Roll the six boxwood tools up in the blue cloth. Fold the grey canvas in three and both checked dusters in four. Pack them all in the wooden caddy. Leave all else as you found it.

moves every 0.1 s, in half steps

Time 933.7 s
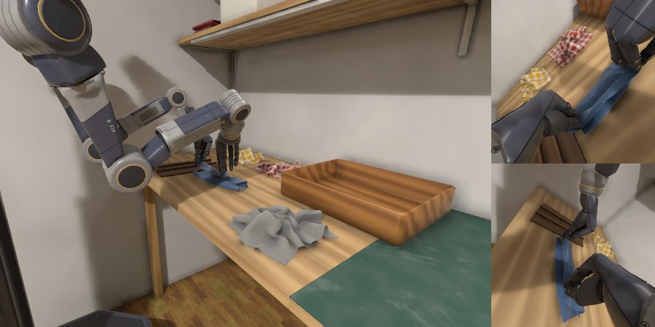C515 R485562454499600503476497597000t515539625i522549625m507550627r487547622l472549609e436544393 L459564488480597489414477454000t517455625i522444627m506453625r487453622l472452610e384547460

R490512493 L492510494497500505500
R492512494 L492510494498500504500
R495512493 L492512494498500504500
R495512493 L494512495498500504500
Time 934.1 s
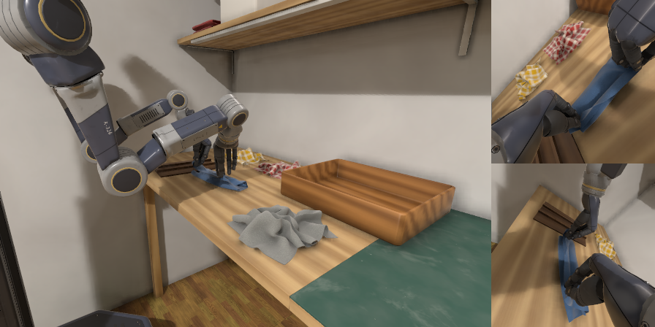C515 R483565453499600503476496597000t515539625i522549625m507550627r487547622l472549609e434545390 L458567487477596487415473455000t517455625i521444627m506453625r487453622l472452610e383547460

R495512496 L495512496498500504500
R497512496 L496512498497500505500
R497512496 L496510498
R497508496 L496508498498500504500
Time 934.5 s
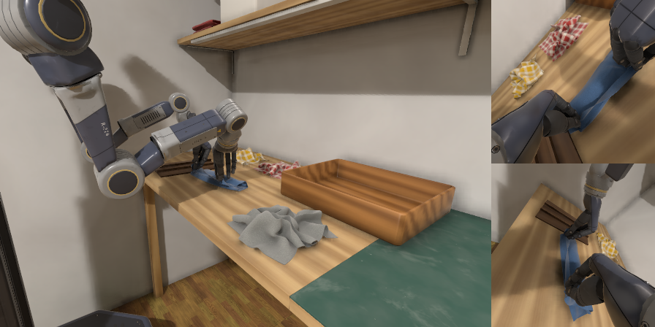C515 R483568452499600503476496597000t515539625i522549625m507550627r487547622l472549609e433546389 L457569487474595486416470455000t517455625i522444627m506453625r487453622l472452610e383547460

R497504496
L498500499
hold
hold
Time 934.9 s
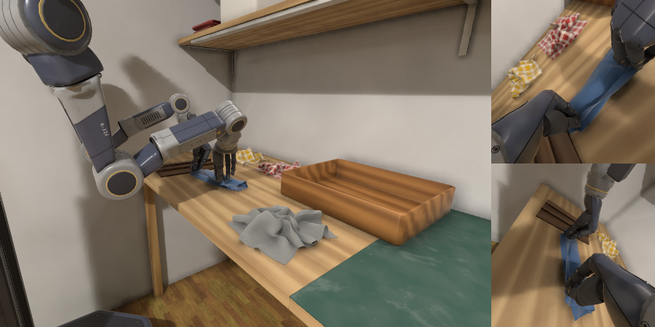C515 R483568452499600503476496597000t515539625i522549625m507550627r487547622l472549609e433546388 L457570486473595485416469455000t517455625i522444627m506453625r487453622l472452610e383547460

Rt503526488i498486493m498490494r500502500l500501500 L496500498501500498500t501473487i498519492m499506496r500499500l500498500
R499498497t501512495i499498498m498500497r500507500l499507501 L495498496502500496500t499490495i499506497m499496499r500492500l498491501
R500498496t501495499i500512501m498511500r500520502l499516501 L494498495503500495500t498511499i500492499m498484500r499480502l499483500
R501498494t501488500i501515501m501515499r500514500l500519500 L493498497505500494500t499515500i500490499m499485501r500486500l500482500
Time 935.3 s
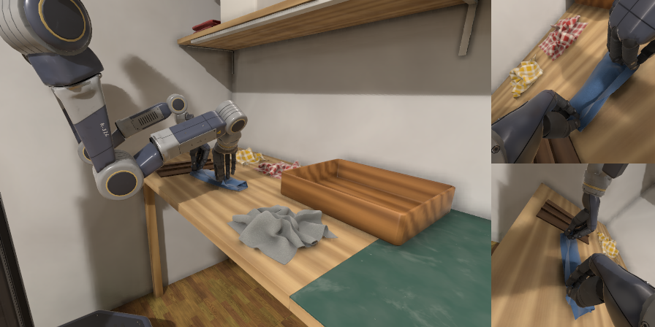C515 R483568452499600503476496597000t514540623i521553625m504553626r487554622l471556610e433546388 L456570486475596486416471455000t517454624i521441627m505449624r487445622l471443610e381547459

R501500494t501485501i501517500m500516499r501507499l501513499 L493498497505500494500t497522500i500491498m499485501r501493499
R500500496t500490501i500509499m500509499r500505498 L494498495503500495500t499514500i500495499m500491500r501496499l501494499
R498498495t500497500i500503499m500503500 L494498495503500495500t499506500m500495500
R498498495i500499500r500504500 L492498494503500495500i500501500r500496500
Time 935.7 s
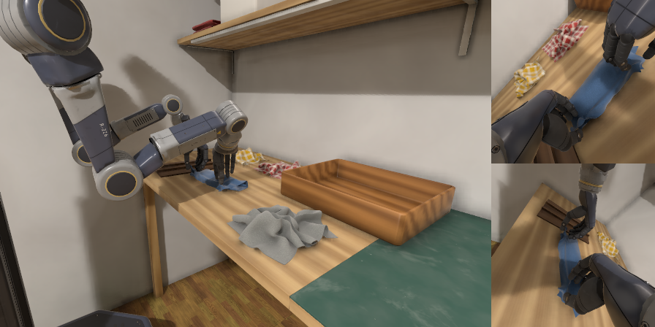C515 R483568451499600503476496597026t515527624i521567625m504567625r487565621l472569609e433546388 L455570485479597489414476454025t515474624i521433625m504433625r488435622l472431609e378548457

R498500495 L492498494503500495500t500499500
R498500495 L492500494
R495498493 L493500492
R491498491 L491498491
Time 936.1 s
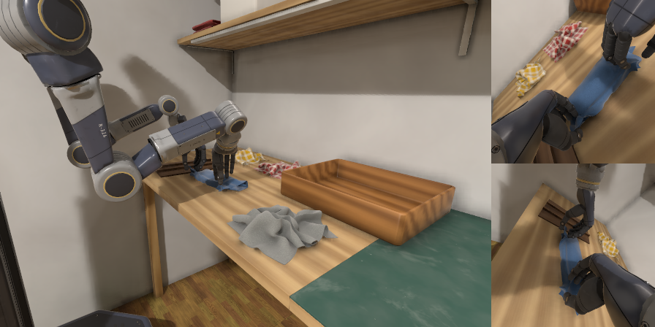C515 R483568450499600503476496597024t515527624i521566625m504567625r488567621l472569609e433546387 L454570484482598490414479454024t515473624i521434625m504433625r488433622l472431609e375549456

R486500489e488502497 L487500489
R482500487 L484502488
R479500488 L483502489
R481500489 L485502490
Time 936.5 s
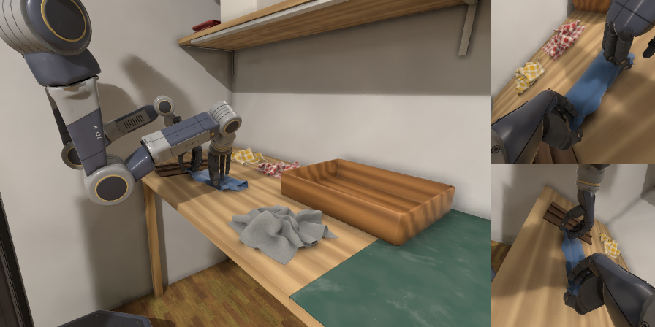C515 R479568447499600503476496597024t515527624i521566625m504567625r488567621l472569609e430547385 L451570482482598490414479454024t515473624i521434625m504433625r488433622l472431609e372550454

R486502489 L488500492
R489500490t500497500i500503500m500503500r500503500l500503500 L490498493t500503500i500497500m500498500r500497500l500497500
R497496488500504500500 L488496497501500498500
R503490484500508500500 L487490500502500496500m500498500
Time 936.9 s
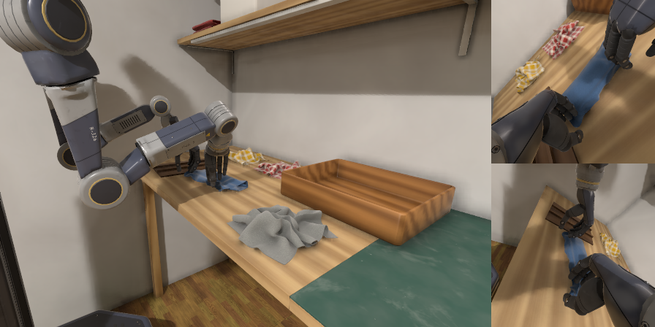C515 R478568444499600503478496597029t515525624i521569625m504569625r488569621l472571609e428548382 L448570481482598490414480454029t515475624i521431625m504431625r488430622l472428609e369550453

R508486479500512500500 L486484506503500495500
R510482474500516500500 L483478512503500495500
R513478469500520500500 L481474515503500493500
R516474468500522500500 L482470518504500491500
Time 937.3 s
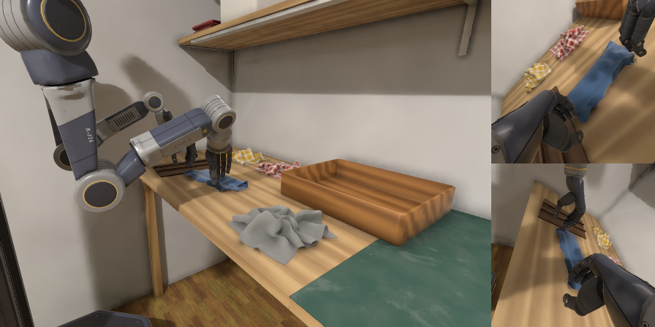C515 R480564439500600504491496599030t515524624i521569625m504570625r488570621l472572609e427549379 L445565484488599493413486453030t515476624i521431625m504431625r488430622l472428609e367550452

R516476468500522500500 L483470516504500491500
R515478469500520500500 L483474516506500492500
R510480474500516500500 L487480514505500494500
R507484481500512500500 L489484508503500495500
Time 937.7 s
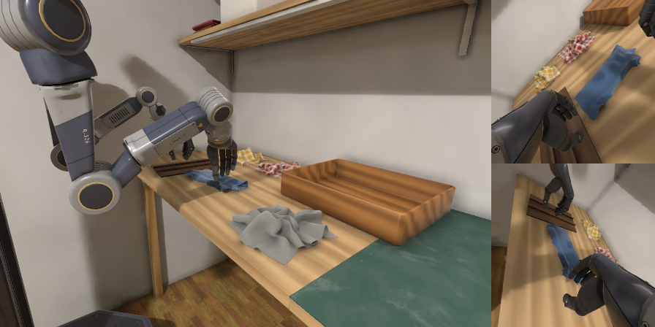C515 R483560433500600504504496600030t515524624i521569625m504570625r488570621l472572609e427549378 L442560487493600496412492453030t515476624i521431625m504431625r488430622l472428609e365550451

R503492490498508499500 L494490504
hold
hold
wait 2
R500500500
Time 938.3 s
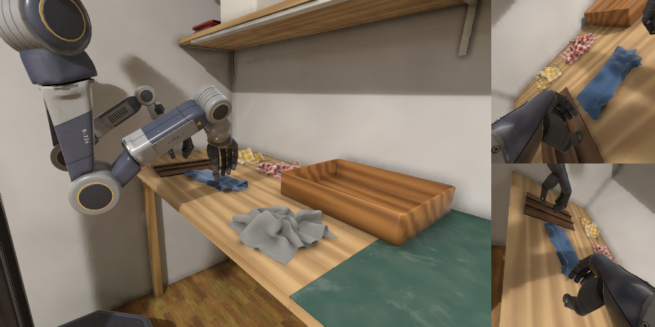C515 R484559432500600503507497600030t515524624i521569625m504570625r488570621l472572609e427549377 L442559488494600496412493453030t515476624i521431625m504431625r488430622l472428609e365550451

hold
hold
hold
R497498507500504500500t500491500i500509500m500508500r500509500l500509500 L496498503
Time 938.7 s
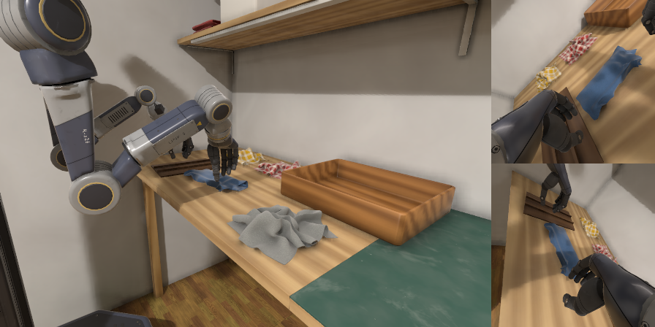C515 R484559432500600503508497600031t515524624i521569625m504570625r488570621l472572609e427549377 L442559488494600496412493453030t515476624i521431625m504431625r488430622l472428609e365550451

R496496513500508500500t500483500i500517500m500516500r500517500l500517500 L493498505
R495496515500512500500t500481500i500518500m500517500r500515501l500518499 L492496507
R494496517500514500500m500512500r500512500 L492496507
R493496519500516500500m500506500 L491496509501500498500
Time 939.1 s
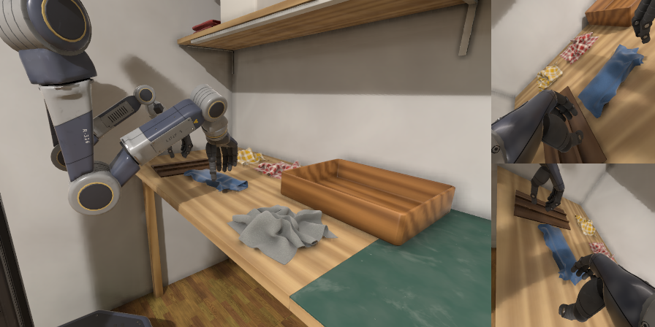C515 R483559436500600503515497599066t515506624i521588626m504587625r488586622l472591609e426549377 L440559489494600496412493453030t515476624i521431625m504431625r488430622l472428609e365550451

R492494521500516500500 L489498508
R491494522500516500500 L489498508501500498500
R493494523500518500500 L488496510
R492494525500520500500 L488496510501500498500
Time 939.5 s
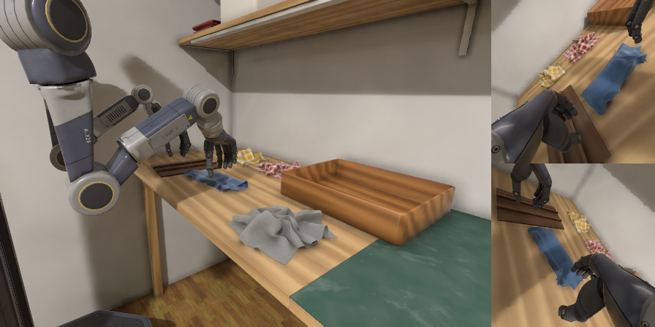C515 R482557441500600503530497595070t515504624i521589626m504589625r488590622l472591608e425549377 L438558492495600497412495453030t515476624i521431625m504431625r488430622l472428609e364550450

R493496528500520500500 L488496510
R493496528498518499500 L488496512
R491496527498516499500 L488496512503500499500
R491496527500518500500 L489496513
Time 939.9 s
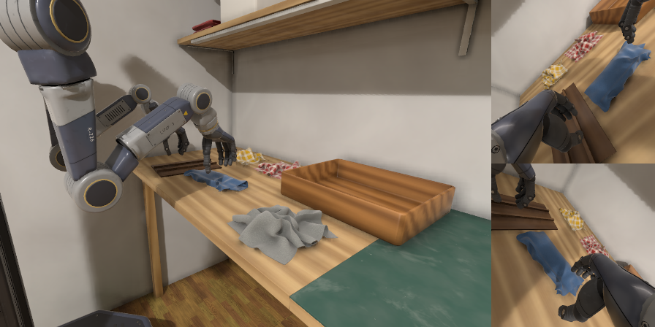C515 R480557448501600501543498590070t515504624i521589625m504589625r488590622l472591608e425549379 L436558495496600498412496453030t515476624i521431625m504431625r488430622l472428609e363550450

R493498528500518500500t500497500i500504500m500503500r500503500l500503499 L488496512501500498500
R491500531500516500500t500489500i500512500m500512500r500511500l500509496 L488496512
R491502536500516500500t500489500i500509500l500509496 L487496514501500498500
R492504540500518500500i500507500r500508500 L483494516
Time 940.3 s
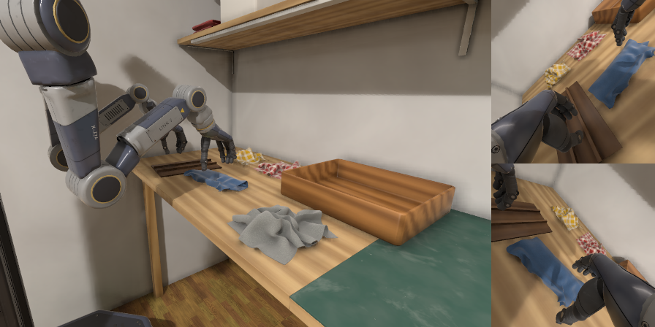C515 R479557455501600501555499584091t515494624i521599626m504600625r488600622l472599605e425548382 L433557498497600498412497453030t515476624i521431625m504431625r488430622l472428609e363550449

R490508544500518500500 L483494516501500498500
R491510547500518500500 L483494516502500496500
R492514545500518500500 L483496516
R492514539500516500500e490492524 L484496514501500498500
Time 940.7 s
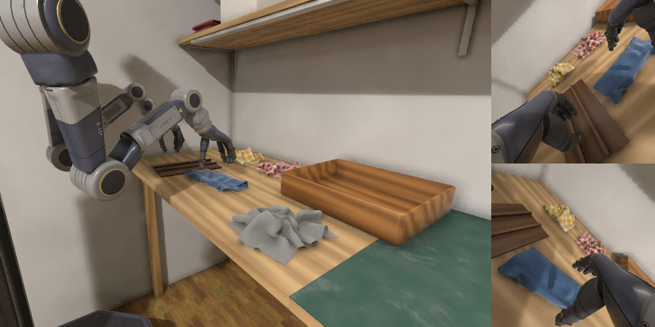C515 R477560466500600500566499575094t515492624i521601626m504601625r488601622l472601604e424547387 L430556502499600499412499453030t515476624i521431625m504431625r488430622l472428609e363550449

R493514532500514500500 L487496514
R495516524501510498500 L491496509
R497518516501506498500 L493498505
R499520506
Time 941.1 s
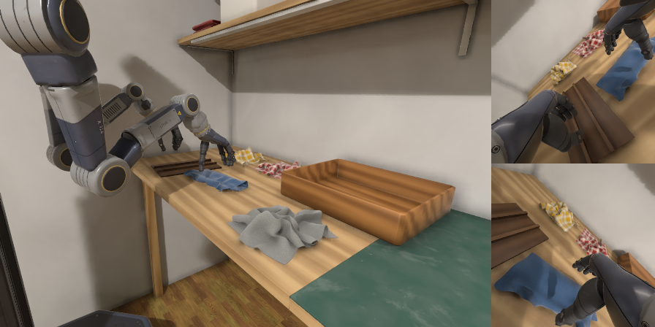C515 R476564471501600500571499571094t515492624i521601626m504601625r488601622l472601604e423546390 L428556504500600499412499453030t515476624i521431625m504431625r488430622l472428609e363550449

R498522499 L498498499
R499524497
R499526497
R499524497 L499498497501500498500
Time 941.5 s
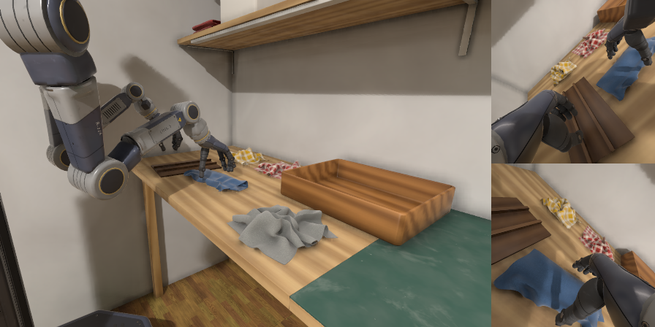C515 R476569471501600501571499571094t515492624i521601626m504601625r488601622l472601604e423547388 L428555504500600499412499453030t515476624i521431625m504431625r488430622l472428609e363550449

R499522497
R499516497
R499512497
R500510500
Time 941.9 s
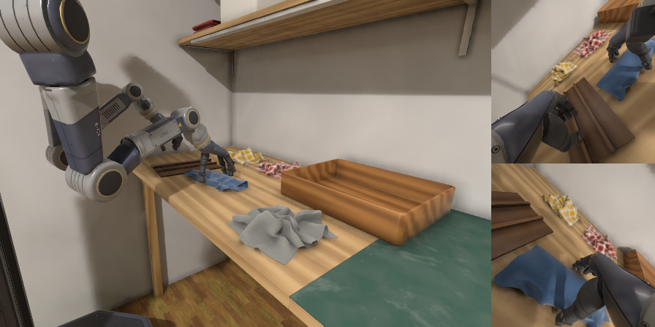C515 R476573471501600501571499571094t515492624i521601626m504601625r488601622l472601604e423547386 L428555504500600500412500453030t515476624i521431625m504431625r488430622l472428609e363550449

R498508499
R499506497
R499504497
hold
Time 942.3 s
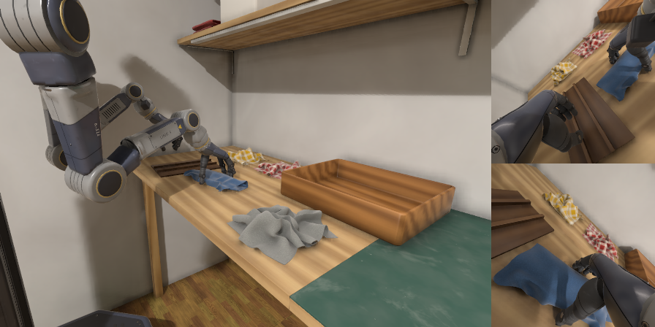C515 R476575471501600501571499571094t515492624i521601626m504601625r488601622l472601604e423547386 L428555504500600500412500453030t515476624i521431625m504431625r488430622l472428609e363550449

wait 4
R501500498
hold
hold
R499498497
hold
Rt500506501i500497500m500496500r500497500l500497502
Rt500513501i500489500m500488500r500489500l500490504
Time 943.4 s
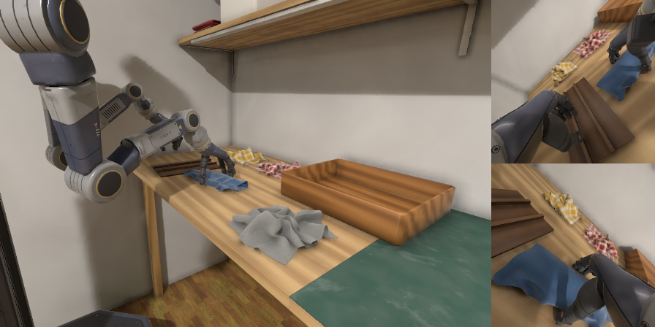C515 R476575471501600501571499571089t515495625i521598626m504599625r488600622l472599605e423547386 L428555504500600500412500453030t515476624i521431625m504431625r488430622l472428609e363550449

Rt500513500m500488500r500489500
Rt500510499i500491499m500489500r500489500l500493503
Rt500502499i500498499m500495500r500496500l500496502
Rt500502500i500496500m500497500r500497500
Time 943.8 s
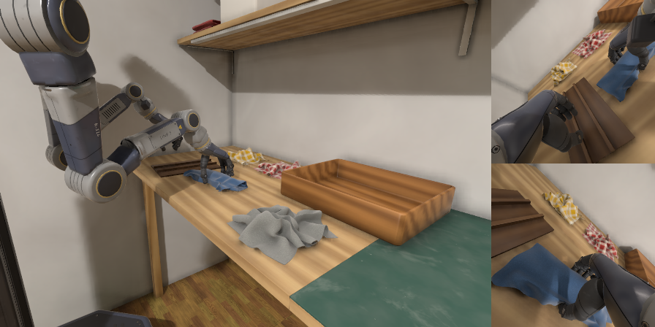C515 R476575471501600501571499571066t515507624i521588625m504587625r488588622l472591609e423547386 L428555504500600500412500453030t515476624i521431625m504431625r488430622l472428609e363550449

Rt500505500i500499500r500495500l500494501
Rt500510500i500496500m500498500
Rt501510500m500497500r500496500l500496500
R500498500t500506500i500497500m500497500r500496500l500497499
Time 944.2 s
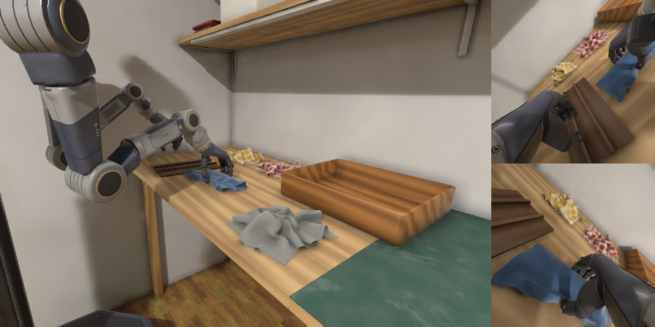C515 R476575471501600501571499571057t515514624i521585625m504586625r488584622l472585610e423547386 L428555504500600500412500453030t515476624i521431625m504431625r488430622l472428609e363550449

Ri500497500m500497500r500495500l500497499
R503500499t500502500l500497500
Rt500501500i500498500
R502500501r500499500
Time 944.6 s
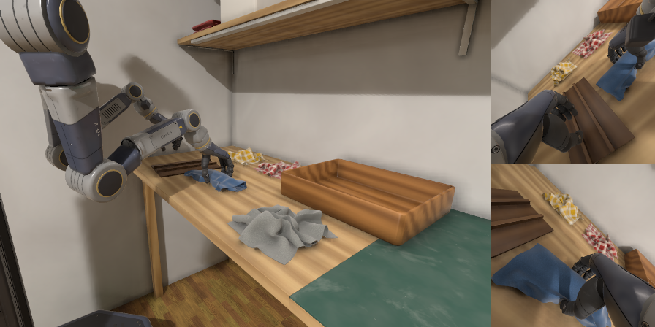C515 R477575471501600501571499571056t515513625i521585625m504584625r488581622l472581609e423547386 L428555504500600500412500453030t515476624i521431625m504431625r488430622l472428609e363550449

Rt500501500
R502500501i500499500
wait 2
R500500500t500501500
hold
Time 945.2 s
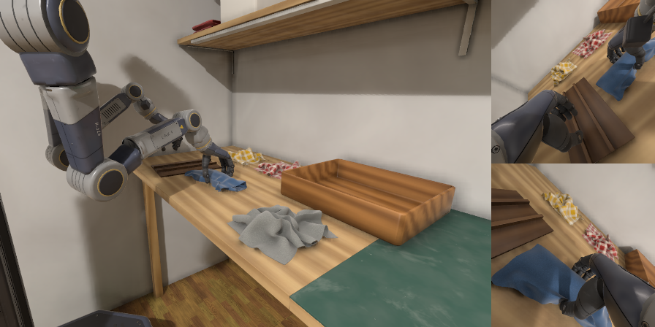C515 R477575472501600501571499571057t515512625i521584625m504583625r488581622l472581610e423547387 L428555504500600500412500453030t515476624i521431625m504431625r488430622l472428609e363550449

hold
R501498498
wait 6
Rt500504500i500499500m500499500
Rt500509499i500496500m500498499r500499499
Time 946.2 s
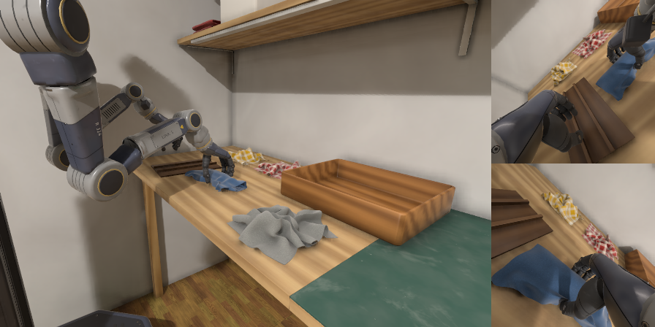C515 R477575472501600501571499571057t515512625i521584625m504583625r488580622l472581610e423547387 L428555504500600500412500453030t515476624i521431625m504431625r488430622l472428609e363550449

Rt500512499i500495500m500497499r500498499
hold
Ri500495500m500496500r500499500l500499500
hold
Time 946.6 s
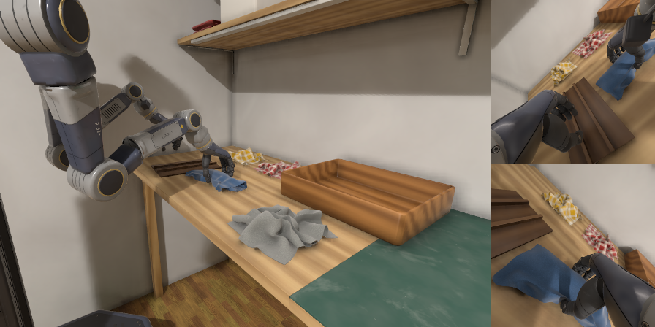C515 R477575472501600501571499571054t515514624i521583625m504583625r487580621l472580610e423547387 L428555504500600500412500453030t515476624i521431625m504431625r488430622l472428609e363550449

hold
Rt500511499i500494500
hold
R498500499503500499500
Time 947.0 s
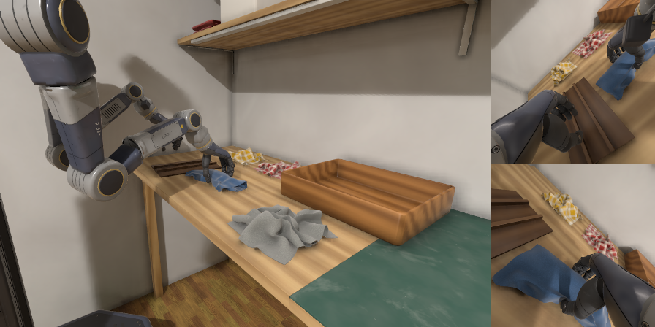C515 R477575472501600501571499571054t515514624i521583625m504583625r487580621l472580610e423547387 L428555504500600500412500453030t515476624i521431625m504431625r488430622l472428609e363550449

hold
R499500497500500500500
hold
hold
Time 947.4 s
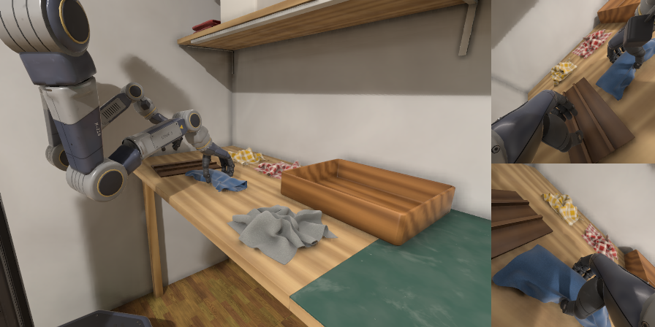C515 R477575472501600501571498571054t515514624i521583625m504583625r487580621l472580610e423547386 L428555504500600500412500453030t515476624i521431625m504431625r488430622l472428609e363550449

hold
hold
hold
hold
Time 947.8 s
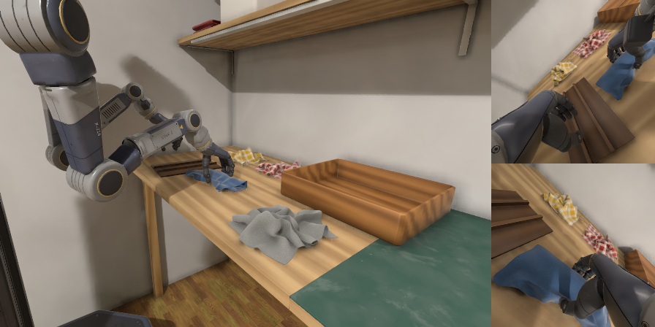C515 R477575472501600501571498571054t515514624i521583625m504583625r487580621l472580610e423547387 L428555504500600500412500453030t515476624i521431625m504431625r488430622l472428609e363550449

hold
hold
hold
hold
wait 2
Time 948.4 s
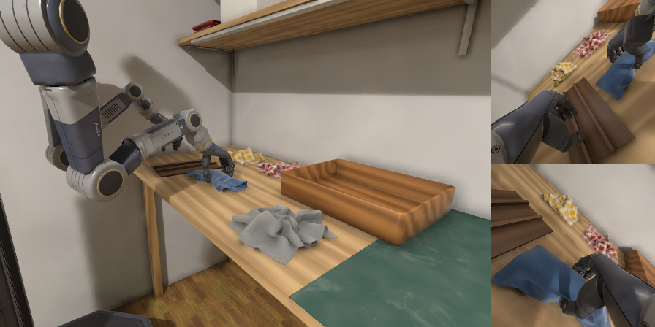C515 R477575472501600501571498571054t515514624i521583625m504583625r487580621l472580610e423547386 L428555504500600500412500453030t515476624i521431625m504431625r488430622l472428609e363550449

hold
hold
hold
hold
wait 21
